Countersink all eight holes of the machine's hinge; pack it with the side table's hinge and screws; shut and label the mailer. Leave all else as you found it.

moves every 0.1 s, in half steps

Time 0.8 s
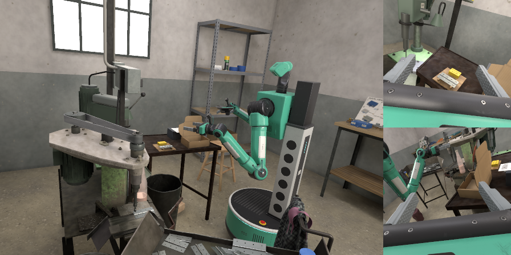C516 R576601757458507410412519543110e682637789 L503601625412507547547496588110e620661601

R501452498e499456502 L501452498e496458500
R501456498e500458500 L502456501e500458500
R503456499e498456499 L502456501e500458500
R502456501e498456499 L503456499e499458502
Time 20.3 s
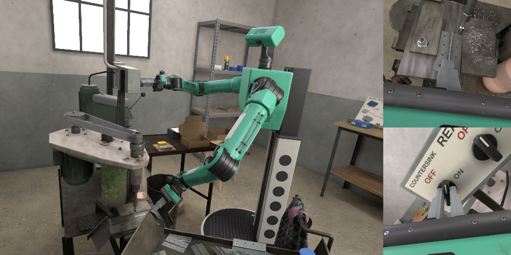C516 R432536587413500451466573560011e518553698 L470681504431561461450500587000e540593459

R506500492416502453500e508578469 L505514503
R506500492424500459500 L497508496
R507500490437498465500 L494502495
R507500490455498474500 L494498495
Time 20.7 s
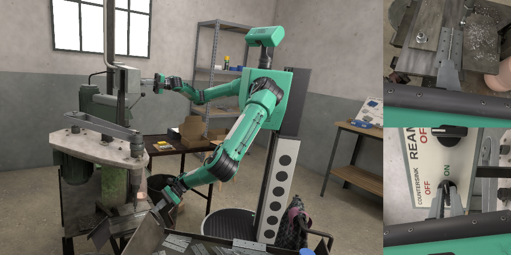C516 R432536588413500452493599512011e520567692 L470683504431561461450500587000e540593460

R507498490470498484529 L495498496
R507498490486498491500
hold
hold
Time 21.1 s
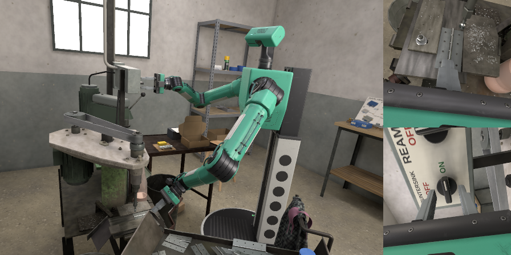C516 R432536586413500451501600499040e521571690 L469683503431561461450500587000e540593460

hold
R503498504
R505498503
hold
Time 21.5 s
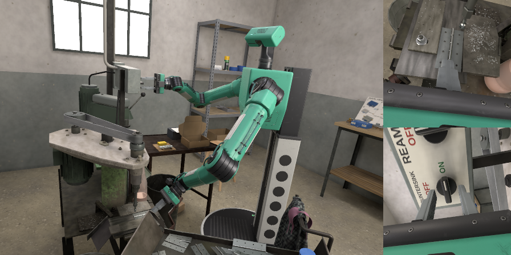C516 R433536587413500451501600499040e521570690 L469683503431561461450500587000e540593460

hold
hold
hold
hold
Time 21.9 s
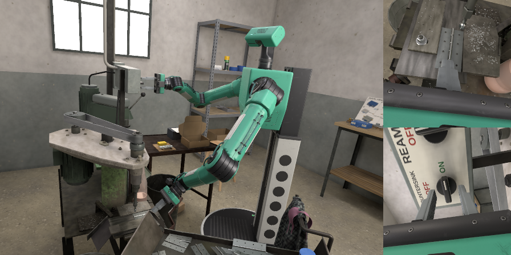C516 R433536587413500451501600499040e521570690 L469683503431561461450500587000e540593460

R503498504
hold
hold
hold
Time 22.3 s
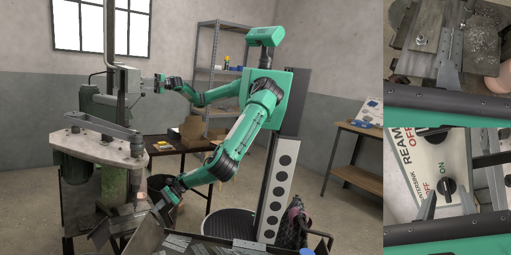C516 R433536587413500451501600499040e521570691 L469683503431561461450500587000e540593460

hold
hold
hold
R533498518502500501500 L500498500
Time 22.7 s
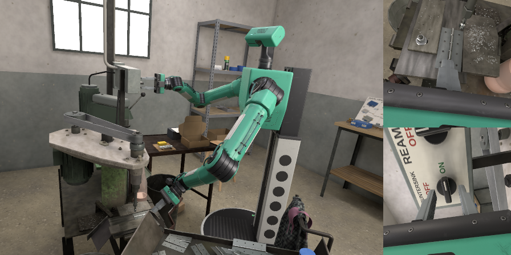C516 R433536587413500451501600499040e521570691 L469683503431561461450500587000e540593460

R565504535507500503497 L498498499
R588532544517496506500
R590568539530490507500
R579606524543484507500 L502488501
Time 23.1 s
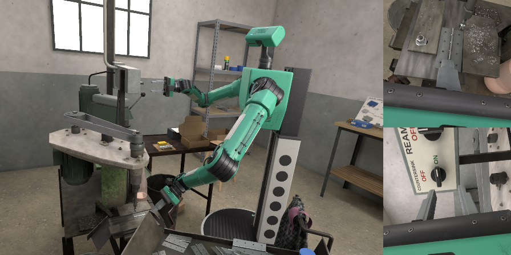C516 R448543594414503448497599511037e531571703 L469683503431561461450500587000e540593460

R566634509552480507493 L505476503
R559648502556478507500 L507472503
R557650501556478507496 L507474503
R556648498554476508500 L504484502
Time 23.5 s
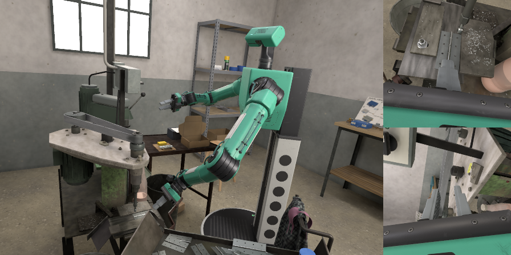C516 R461572595422520441487587547026e540569713 L470679504431561461450500587000e540591458

R557648492553474510496
R557646483550472511500 L502498501
R555644473548470510496
R553642463544468510500
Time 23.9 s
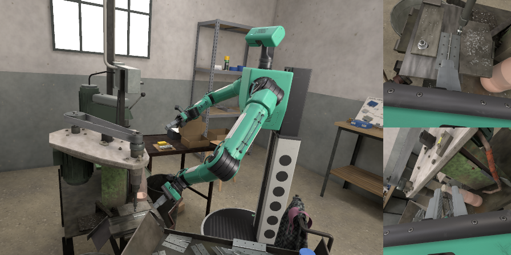C516 R472603592431537437469564571018e541571713 L470678504431561461450500587000e540591458

R552640456541466511496
R552638447539462512500
R548632441536460513496
R547630434533458514500
